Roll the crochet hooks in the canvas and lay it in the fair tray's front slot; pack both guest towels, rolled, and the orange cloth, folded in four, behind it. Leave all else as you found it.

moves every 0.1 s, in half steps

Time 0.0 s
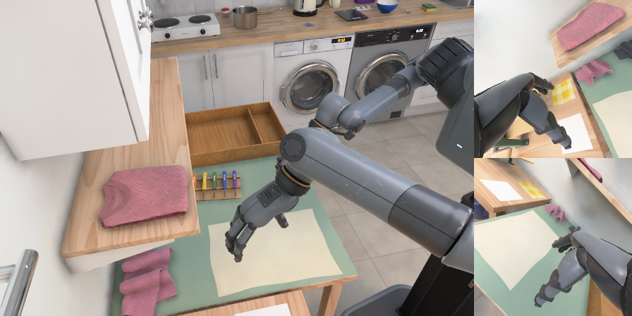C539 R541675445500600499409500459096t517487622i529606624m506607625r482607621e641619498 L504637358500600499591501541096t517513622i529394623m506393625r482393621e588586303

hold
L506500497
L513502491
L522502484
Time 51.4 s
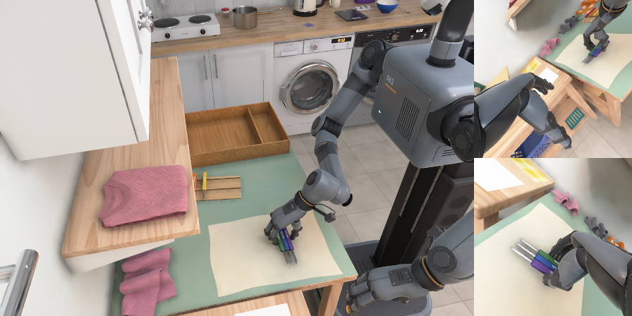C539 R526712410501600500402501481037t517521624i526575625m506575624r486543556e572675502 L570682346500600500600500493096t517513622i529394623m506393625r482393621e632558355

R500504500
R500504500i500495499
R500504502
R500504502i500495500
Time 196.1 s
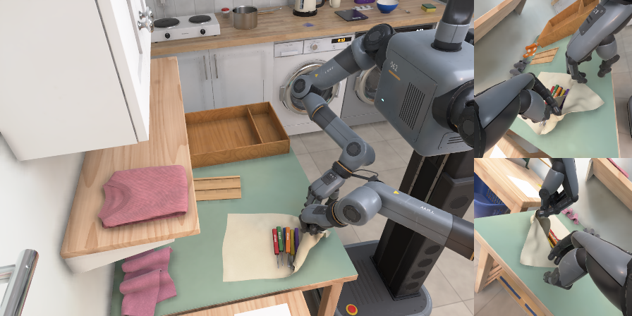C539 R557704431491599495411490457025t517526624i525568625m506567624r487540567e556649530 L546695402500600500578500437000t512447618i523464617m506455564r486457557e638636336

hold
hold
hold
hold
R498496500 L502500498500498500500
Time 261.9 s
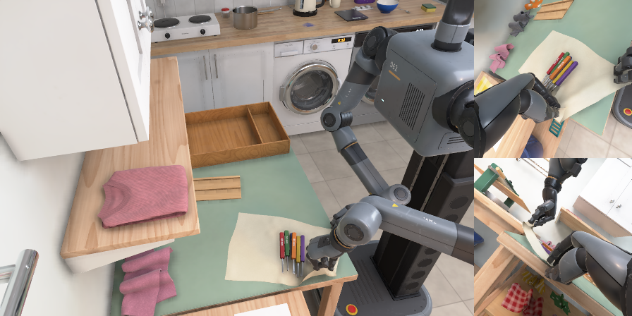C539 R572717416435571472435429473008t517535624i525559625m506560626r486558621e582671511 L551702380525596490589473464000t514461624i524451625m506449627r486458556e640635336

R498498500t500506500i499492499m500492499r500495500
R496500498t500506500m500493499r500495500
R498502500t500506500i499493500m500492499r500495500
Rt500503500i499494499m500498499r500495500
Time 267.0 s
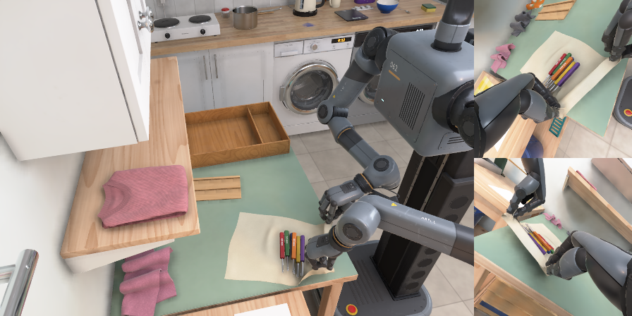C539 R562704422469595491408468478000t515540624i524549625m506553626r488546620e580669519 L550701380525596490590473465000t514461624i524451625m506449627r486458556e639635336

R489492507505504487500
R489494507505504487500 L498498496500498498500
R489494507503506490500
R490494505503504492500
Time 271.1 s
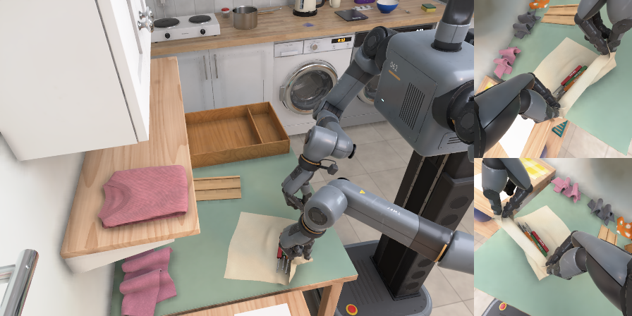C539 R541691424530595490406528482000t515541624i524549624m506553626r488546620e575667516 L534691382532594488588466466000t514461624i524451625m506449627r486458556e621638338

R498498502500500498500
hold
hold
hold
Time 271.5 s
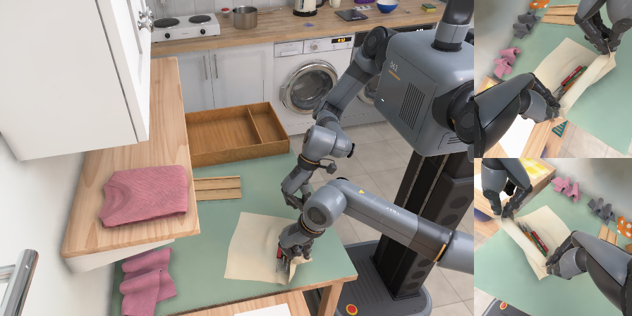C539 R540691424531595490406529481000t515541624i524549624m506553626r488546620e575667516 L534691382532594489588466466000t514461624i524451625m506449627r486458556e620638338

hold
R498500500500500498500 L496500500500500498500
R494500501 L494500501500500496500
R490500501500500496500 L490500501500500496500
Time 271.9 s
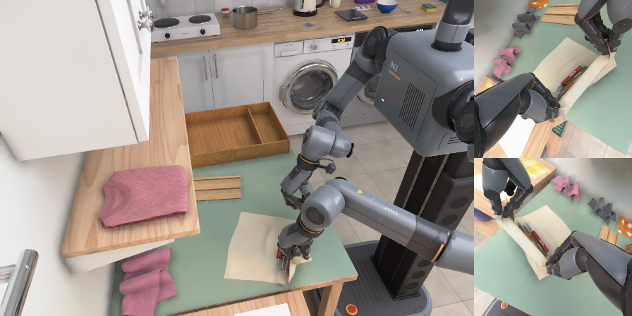C539 R540691424531594490406529481000t515541624i524549624m506553626r488546620e575667516 L534691382533594488587465466000t514461624i524451625m506449627r486458556e619638338

R488500501499500494500 L488502501497500494500
R486502501497500492500 L484502504497500492500
R482502504497500492500 L482502504499500492500
R478504504499500490500 L478504504499500490500
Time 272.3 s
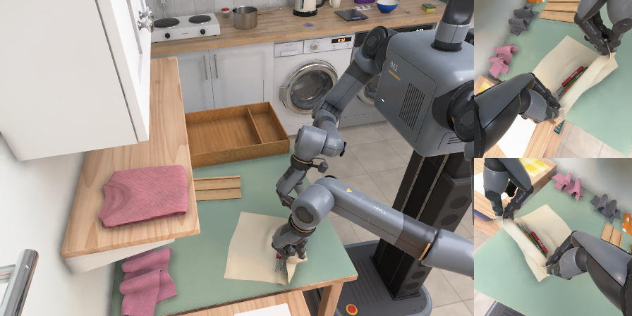C539 R537691424537592489408534481000t515541624i524549624m506553626r488546620e574666516 L530691382538592488585460466000t514461624i524451625m506449627r486458556e613639339

R476504502499500488500 L476504504499500488500
R478506502497500488500 L476504504499500488500
R478506504497500488500 L478506504499500488500
R480506504499500490500 L478508504499500490500
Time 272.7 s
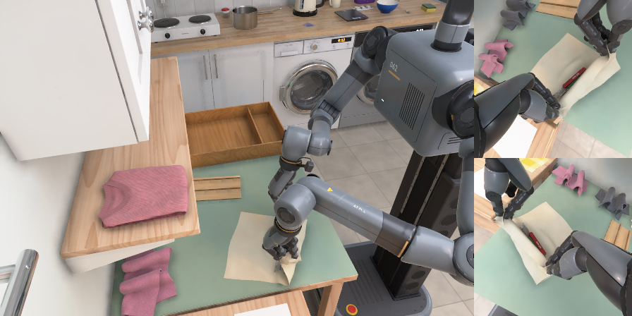C539 R532693425545588487411542480000t515541624i524549624m506553626r488546620e572665514 L526693383546588487581452467000t514461624i524451625m506449627r486458556e604641343

R482508502499500490500 L480508504499500490500
R482510502497500488500 L482510504497500488500
R482512504497500488500 L482512502497500488500
R482512504499500488500 L482512502499500488500
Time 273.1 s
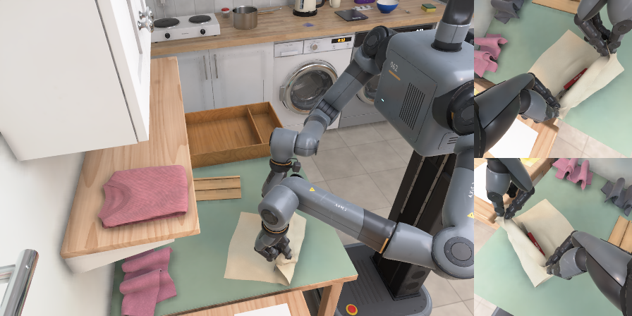C539 R528695425552584486415549479000t515541624i524549624m506553626r488546620e571665513 L522695384554583485577445467000t514461624i524451625m506449627r486458556e597641347

R484512504499500488500 L482512504499500490500
R484512504499502488500 L484512504497500490500
R486512503499500490500 L486514501497500488500
R486512501499500490500 L486514501499500488500
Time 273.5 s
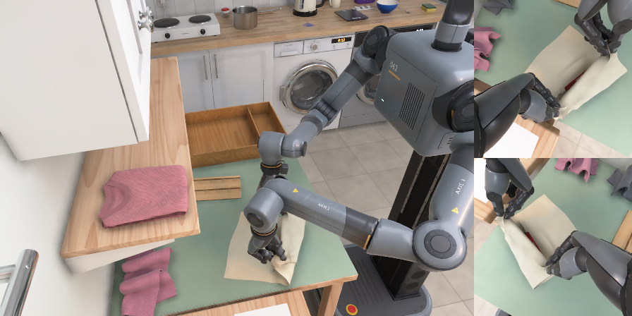C539 R525697426560579485420556479000t515541624i524549624m506553626r488546620e569664511 L518697384561578484571438468000t514461624i524451625m506449627r486458556e590641352

R488514501499500488500 L488514503499500490500
R488514501497500490500 L490512501497500490500
R490512503497500492500 L490512501497500492500
R494510503499500492500 L492510503499500494500
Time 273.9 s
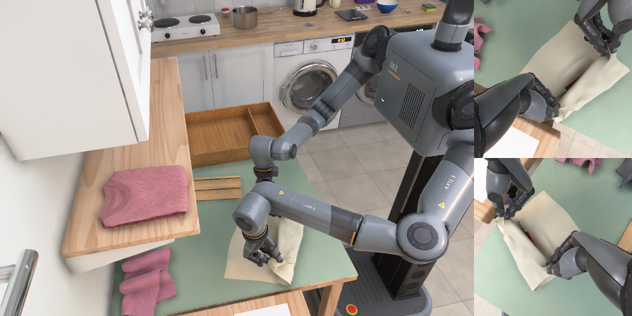C539 R523700426566574484425562478000t515541624i524549624m506553626r488546620e567663509 L516700385567572483566432469000t514461624i524450625m506449627r486458556e584641356

R494508503499500494500e490494499 L494508503499500494500
R496506500500500496500e486492505 L496506500499500494500
R496504500e489492507 L498504500
R498502500e492494505
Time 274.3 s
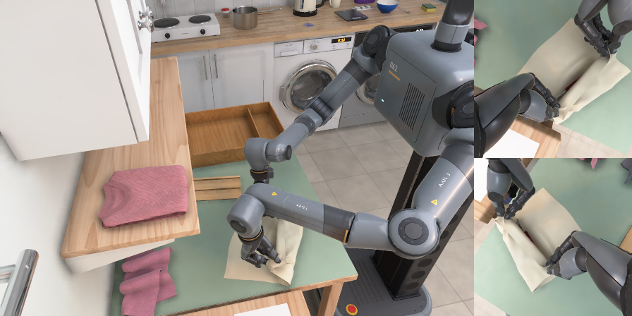C539 R522701426568571484427565478000t515541624i524549624m506553626r488546620e565661510 L515701385570570483564429469000t514461624i524450625m506449627r486458556e582641358

hold
hold
R500500500500500498500
R500500502
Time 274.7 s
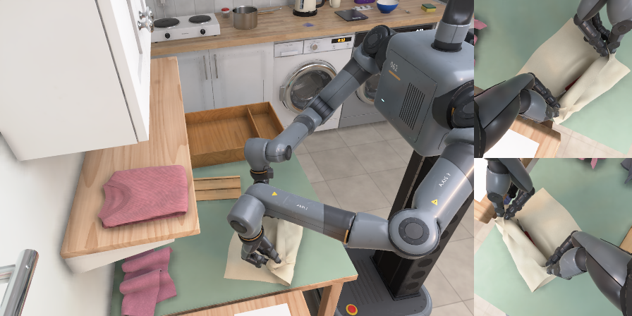C539 R522702426568571484427565478000t515541624i524549624m506553626r488546620e565661510 L515702385570570483564429469000t514461624i524450625m506449627r486458556e582641358

hold
hold
hold
R498504500 L498504500500500498500
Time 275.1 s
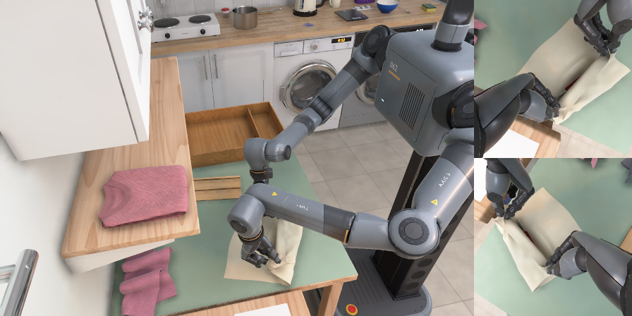C539 R522701426569571484427565478000t515541624i524549624m506553626r488546620e565661510 L515702385570570483564429469000t514461624i524451625m506449627r486458556e582641358

R496508500500500498500 L496508500500500496500
R492512501500500496500 L494512501499500494500
R490514503499500494500 L492514503499500494500
R488516503499500494500 L492516503497500494500
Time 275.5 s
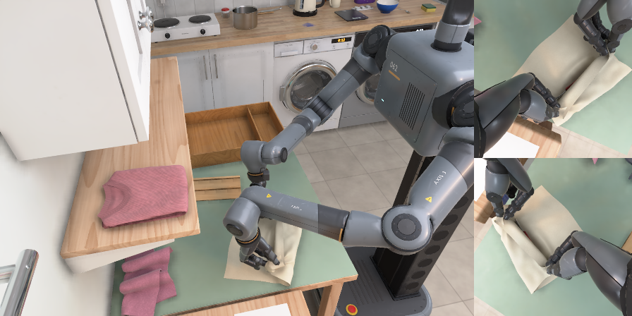C539 R520704427571569483429567477000t515541624i524549624m506553626r488546620e564660509 L514704385572567483561427470000t514461624i524450625m506449627r486458556e579641361

R490514501499500494500 L492516501497502494500
R492512501 L494512501
R492508503500502498500e490492503 L494508503500500498500
R496504502e491492507
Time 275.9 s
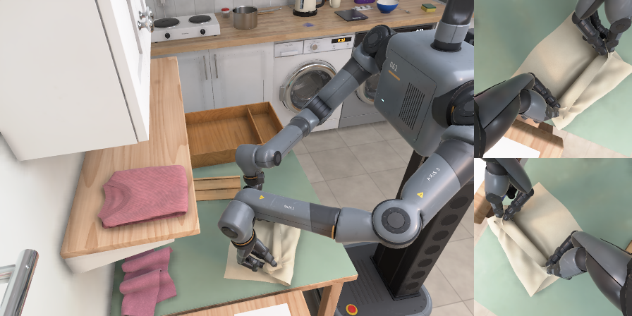C539 R518707427573566483431569477000t515541624i524549624m506553626r488546620e562659508 L513707385574564482558424470000t514460624i524450625m506449627r486458556e576641365

Re496498502 L500502500
hold
hold
hold
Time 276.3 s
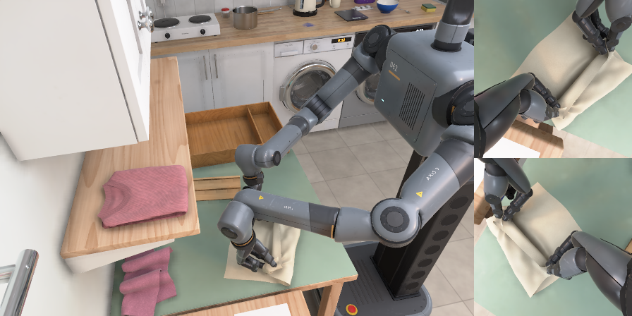C539 R518707427573566483431569478000t515541624i524549624m506553626r488546620e562659508 L513707385574564482558424470000t514460624i524450625m506449627r486458556e576641365

hold
Rt504520493i499490496m500492496r500501500 L500498500t504483494i499508497m500510494r500500501
R500498500t503512496i500495498m500495497r500503501 Lt504489497i500504499m500506496r500501504
Rt502499499i501506500m500503498r499509501 L500498500t503501499i501492501m500496498r500501505
R500496500t502501499i500503500m500499498r500506501 L500498500t503498500i500496501m500499498r500503507
Rt502495499i501508499m500504498r499509501 L500496500t503504499i501491499m500494498r500501507
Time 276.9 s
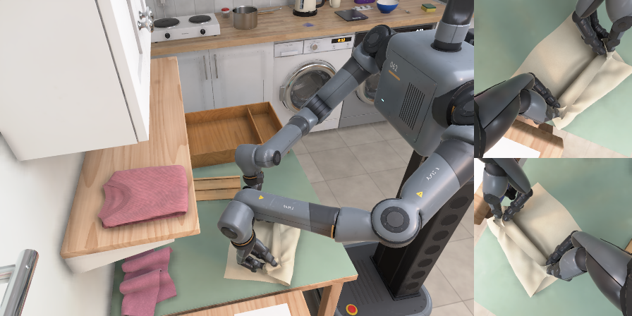C539 R518706427573566483431569478000t516540624i524553625m506554625r487552621e562659508 L513707385574564482558424470000t516462624i524448625m506446625r487459562e576641365

R500498500t501497500i500505500m500502500r500503500 Lt502500500i501494499m500498499
R500498500t501491500i501510499m500507500r499507500 L500498500t502506499i501487498m500493499
R500496500t500489500i501510500m500510500r499509500 L500498500t500510500m500490500
Rt500491500r499509500 Li501493500
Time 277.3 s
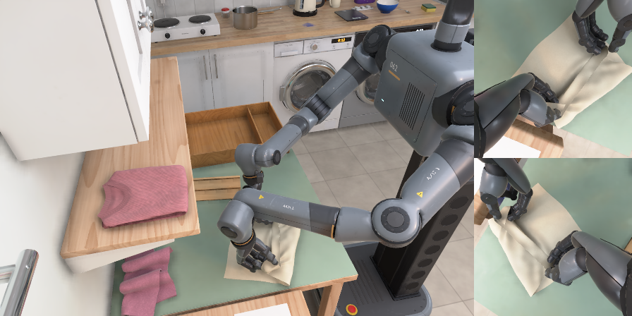C539 R518706427573566483431569478013t517532623i525563624m506561624r486560621e562658508 L513706385574564482558424470013t518467623i525436624m506439624r487460567e576641365

Ri500503501 Lm500495501
Rt500499500 Li500499501
Rt500499500r500502500 L500498500
R498498500r500501500 L498496500
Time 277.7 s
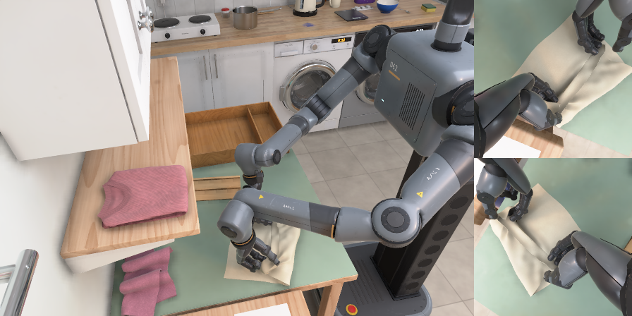C539 R518706427573566483431569478022t517527623i525566625m506566624r486566621e562658509 L513706385574564482558424470022t517472624i525433625m506434625r487460567e576640365

R496494500500500502500t500499500i500501500m500501500r500501500 L496494500500500504500t500501500i500499500m500499500
R494490501501500506500r500501500 L494490501501500506500
R492488503501500508500t500498500i500503499m500502500r500502500 L492488501503500506500t500503500i500498500m500498500
R488484503501500508500i500502500 L488484503503500508500t500502500
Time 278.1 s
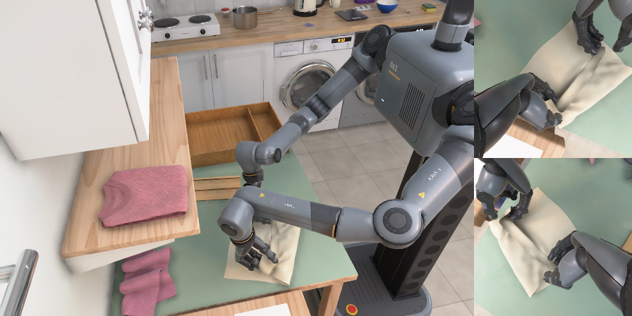C539 R517704427570569483429567478024t517526623i525567625m506567624r486568621e561658509 L511704385572567483561427469025t517474623i525432625m506432625r487460567e576640364

R486482503503500510500t500497500i500503500m500503500r500502500 L486482503501500510500t500503500i500498500m500498500
R484480504503500512500r500502500 L486480501501500512500m500498500
R486480501501500512500t500497500i500502500m500503500r500503500 L486480501501500512500t500502500i500498500m500498500
R486480501501498510500r500502500 L484480502501500510500t500502500i500498500m500498500
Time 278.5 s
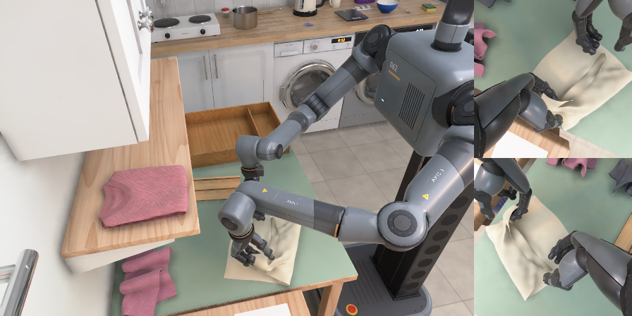C539 R513700428564575484424561479030t517523623i526570625m506570624r485570621e560657510 L508700386566573483567432469030t517476623i526430625m506430625r487460567e577639362

R486482501501500510500t500498500i500502500m500502500r500502500 L484482504501500510500t500502500i500498500m500498500
R486484501501500510500 L486484503501500510500
R490486503501500508500t500499500r500501500 L492486501503500508500t500502500i500499500m500499500
R492488503501500506500i500501500 L494490501503500506500t500501500i500499500
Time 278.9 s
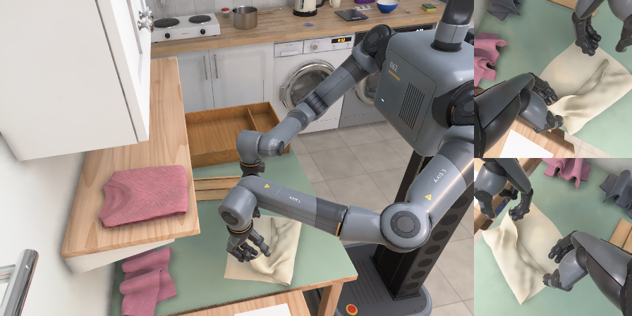C539 R510697428559579485420556479034t517522623i526572625m506572624r485572621e559656511 L505697387561578484571438468033t517478623i526428625m506428625r487459567e578639361

R494492501 L496494500
R498496500500500502500 L496496500500500502500
R500500500
hold
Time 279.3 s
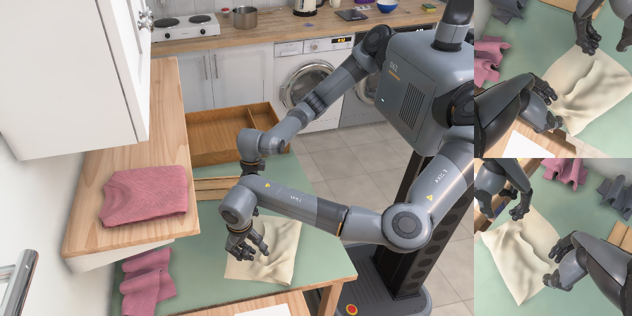C539 R509696428557580485419554479034t517521623i526573625m506572624r485572621e559656511 L504696387560579485572439467034t517479623i526428625m506428625r487460567e578639360

hold
hold
R500500500500502502500 L500500502500498502500
R498502500502502504500 L498502502500498504500
R496504502503504506500 L496502502501498508500
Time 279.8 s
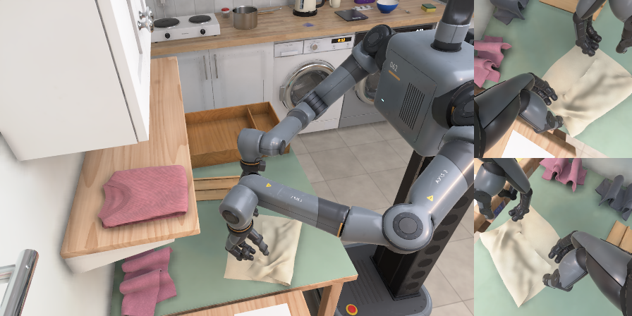C539 R509696428556581485418553481034t517521623i526573625m506572624r485573621e559656511 L504696387559580485573440468034t517479623i526428625m506428625r487459567e579639360

R494504503503506510500 L494504503503498510500
R494506503503506512500 L492506505503496512500
R494506503505508514500 L491508507504494516500
R492508505506510516500 L488508505506494517500
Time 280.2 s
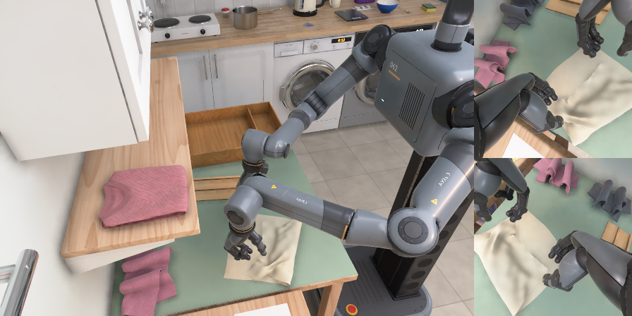C539 R507697429548586485413547486034t517521623i526573625m506572624r485573621e560657512 L501697388551585489580448469034t517479623i526428625m506428625r487459567e581641358

R492510505506510517500 L488508505506494519500
R490510505506510519500 L489508507504494522500
R490510503506512519500 L489510507504494522500
R490510503506512519500 L489510507506494521500
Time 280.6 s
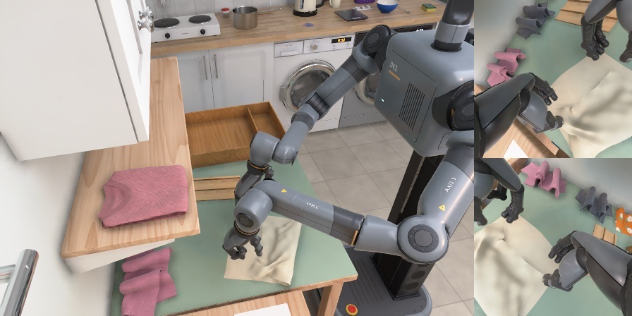C539 R505700430535593485406534496034t517521623i526573625m506572624r485573621e562658514 L498700390538592494588462471034t517479623i526428625m506428625r487459567e587644356

R490510503506512519500t500499500m500501500r500501500 L487510507506494521500t500501500m500499500
R490510505506512519500 L489512507506494521500
R492512505506510519500 L489512507506494519500
R492512505508510519500 L489510507506492519500
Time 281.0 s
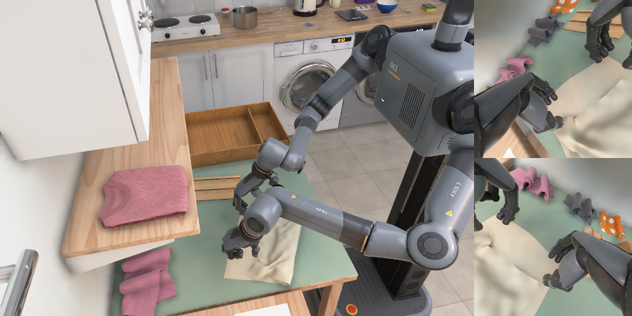C539 R502702431519597488402520505035t517521623i526573625m506573624r485573621e563660514 L495702391523597500594478473035t517479623i526428625m506427625r487459567e592648356

R490510503508512519500 L487510509506492521500
R490510503506512519500 L489512507504494522500
R490512503506510517500 L488512505504494520500e522514500
R494516503503508514500 L491514507504496516500
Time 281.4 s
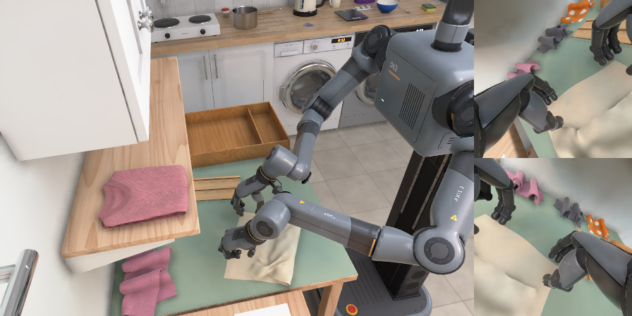C539 R499705432504600492401505515035t517521623i526573625m506573624r485573621e565661513 L492705393507600505597494478036t517479623i526428625m506427625r487459567e597651356

R496520502503506510500e500500498 L494520505503498512500
R498524500503504506500 L498526502503498506500
R498524500 L500526500
R500520500 L500520500
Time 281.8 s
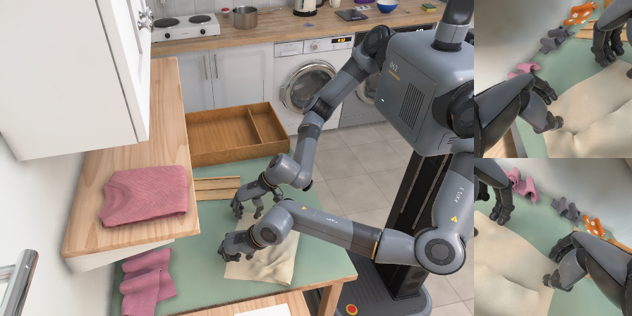C539 R499710432499600493402500518035t517521623i526573625m506573624r485573621e565661512 L491710394502600507598499479036t517479623i526428625m506427625r487459567e599654357

R500516502 L500514500
L500508500
hold
R500500500
hold
L500500500
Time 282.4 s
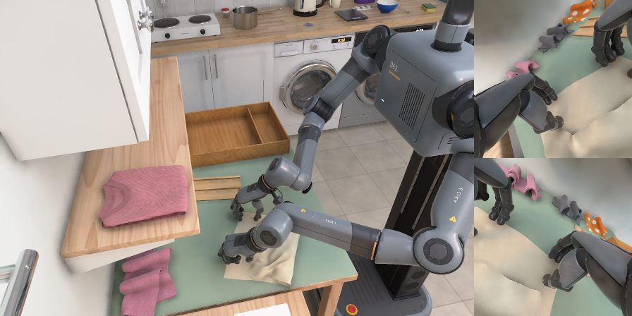C539 R499712432499600493402500518035t517521623i526573625m506573624r485573621e565661512 L491712394502600507598499479036t517479623i526428625m506427625r487460567e599654358

R500506500500500498500 L500506500500500498500
R500514500499500494500 L500512502500500496500
R500512500 L500512502
R500508500 L500508498
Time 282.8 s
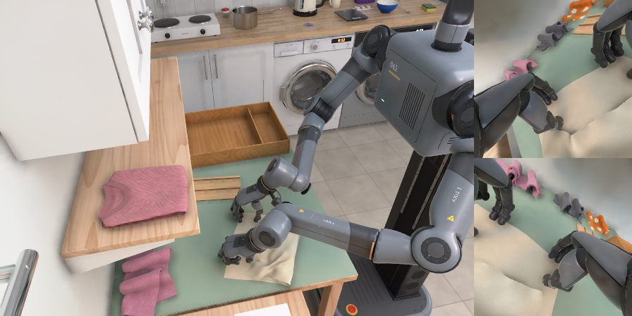C539 R499713432502600493402503518035t517521623i526573625m506573624r485573621e565661511 L491713394504600507598498479035t517479623i526428625m506428624r487460567e598654359

L500508498
Rt500502500i500498500m500499501r500498500 Lt500498500i500501500m500501500
R502506500t500503500m500500501r501494500 L502508498t500496500i500503500
R504508500t501509499i500495499m500499500 L506508497t500498500
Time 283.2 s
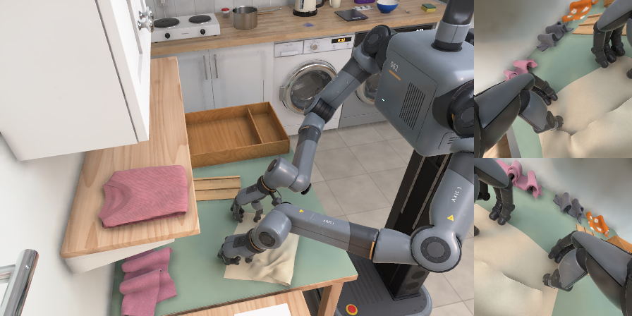C539 R499714432501600493402502518033t517522623i526571625m506572624r485571621e566661511 L490713394503600506598498479033t517478623i526429625m506429624r487460567e598654359

R506508499t500502500i500498500m500497501r500498500 Lt500496499m500501500
R506506499t500504499i500497499m500499500r500497500 L506506497t501489498i500505499m500505500r500500497
R506506499t500499500i500500501m500500501r500499500 L506506497t500497500i500503500m500503501r500501500
R506506499t500502501i500497501m500497501r500497500 L506506497t500499501i500504500m500503501r500500501
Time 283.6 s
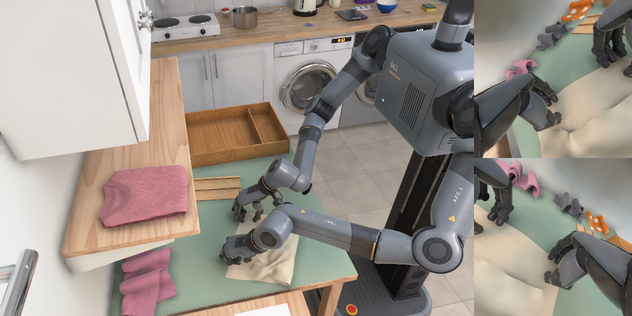C539 R499714432501600493402502518026t517527623i525568624m506570623r486567621e566662511 L491714394503600506598498479021t517470622i525433624m506432623r487460565e599655358

R506506499i500497500m500497501 L506506497t499504501i500499500m500500501
R506506499t500503501i500495500m500496501r500497500 L506506497t500496499i500503499m500502500r500500499
R506506499t500503500m500496501 L506506497t500499500i500502500m500500501r500501500
R506506499t500504500i500496500m500496501r500496500 L506506497t500497501i500503501m500503501r500500501
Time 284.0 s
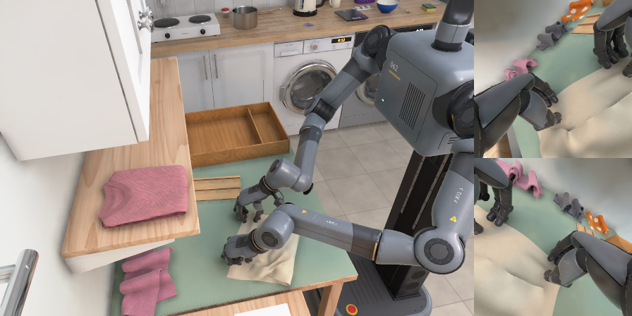C539 R500714432501600493402502518019t517529624i525564625m506565624r486564621e566662512 L492714394503600506598498479019t517470623i525435624m506434624r487460566e599655358

R506508499m500496501 L506506497t500498501i500503501m500503501r500500501
R506508499t500508498i500495499m500499500r500495500 L508506497t500496500i500505500m500504501
R508508499t501517494i499490497m500497499r500495500 L508508497t500496500m500504501
Rt503525490i499485495m500495498 L506508497t500495500i500505500m500504501
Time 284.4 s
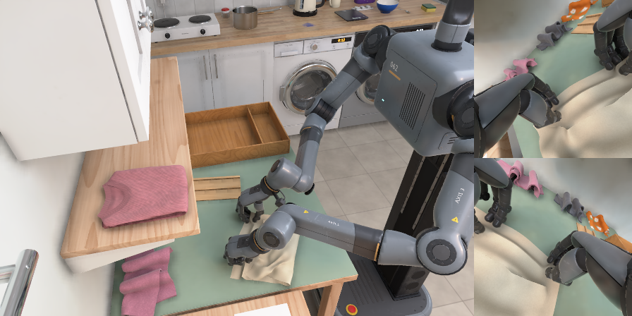C539 R501714432501600493402502518004t517538622i524558624m506561623r486559621e567662512 L493713394503600506598498479012t517468624i525440625m506438624r487460567e600655358

R506506499 L506508497m500504500
Rt502515494m500497499r500499500 L506508497t501491497i500505498m500504498r500500499
R504506500i499489496m500497499r500498500 L508508495t502481493i499510496m500509496r500500497
R504506500t503515493i499488495m500496499 Lt503475489i499513495m500512495
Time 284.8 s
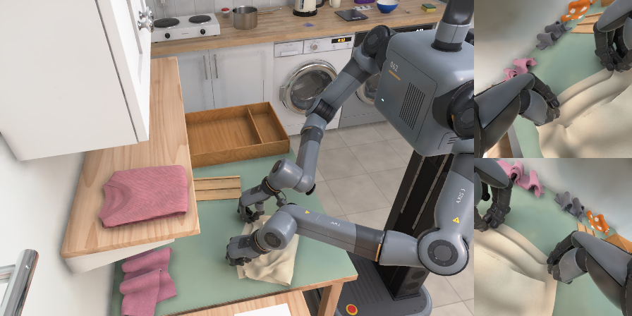C539 R502714431501600493402503518000t517544620i524557624m506558623r487556621e567662512 L494714393503600506598498479000t517458621i524447623m506444622r487460566e601655357

Rr500498500 L502506498500500498500t502481492r500500497
Rt503515493i499487495 Lm500506497r500500497
Rm500496499 Lm500506497r500500497
R502508502r500499500 Lt503483492i499511496m500507497r500500497
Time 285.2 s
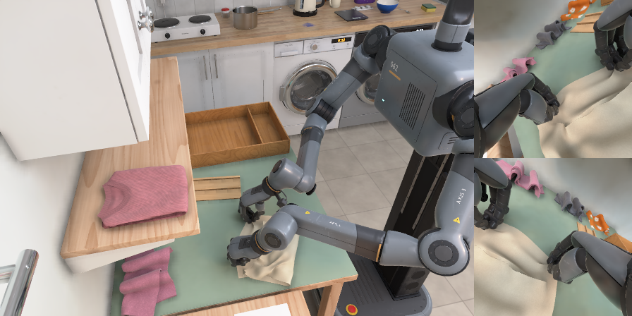C539 R502714431501600493402503518000t517544620i524557624m506557623r487554621e567663512 L494714393504600506598497479000t517456621i524447624m506447622r487460562e601655357

Rt503516493 L502508500r500500497
Lt503482492
R502506500 Li499511495r500499498
Ri499486495m500496499 L500508500r500499498
Rr500499500 Li499512495m500505497
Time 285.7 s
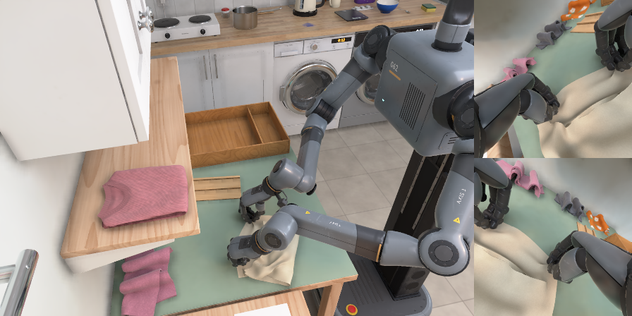C539 R503714431501600493402503518000t517544621i524556624m506557623r487553621e567663512 L494714393504600506598498479000t517455621i524447624m506450621r487459558e601655357

Rt503517493 Lr500499499
Rm500495498
Ri499486494r500499500 Lr500499499
Lr500499499
R498508502t502511495i499489496m500496499r500501500 L498508500t502489495i499508497m500502499r500500502
R496506502t501499500i500497499m500499500r500505500 L496508500t501501500i500500499m500496501r500502506
R494506503t500491502i500502500m500502501r499507500 L496506500t500510502i501494500m500492503r500501507
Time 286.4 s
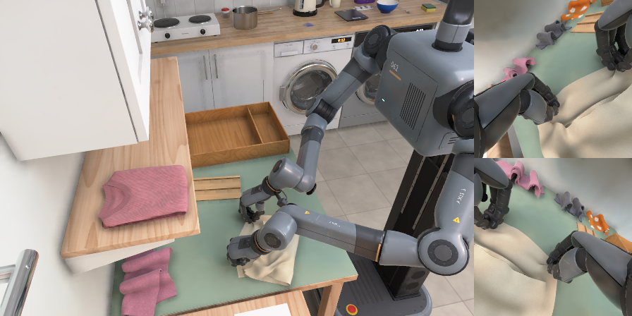C539 R502714431501600493402503518000t517543621i524556624m506556624r487555621e567663512 L494714393504600506598498479000t517457621i524447623m506448622r487459561e601655357

R492506503t500489502i500504500m500504501r499506500 L494506501t500509502i501494501r500501506
R492506503t500488502i501506500m500506501r500505500 L492506501t500511502i501491501m500492502r500500505
R494506501t500493501i501507501m500507502 L494506501t500510502i501491501m500491502
R494506501i501508501m500509502r500503500 L496506500t500512502i501489502m500489503r500500502
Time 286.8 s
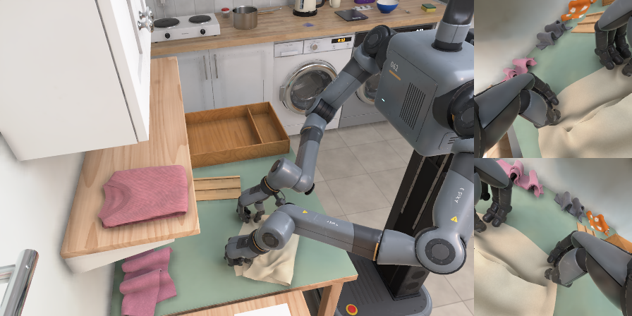C539 R501714432501600493402503518012t517531623i525561624m506560623r486561621e567662511 L493714394504600506598497479010t517467623i525439624m506441623r487459566e599655358

R492506501t500497500i501508501m500510502r500504500 L494508501t500510502i501491502m500490503
R492506503t500497500i501508501m500510502 L494508501t500508500i501491501m500489502
R492506503t500497500i501507501m500509502r500504500 L494508503t500501500m500490502
R492508503t500497500i501506500m500509502r500503500 L494508501t500500499i501492500m500489501
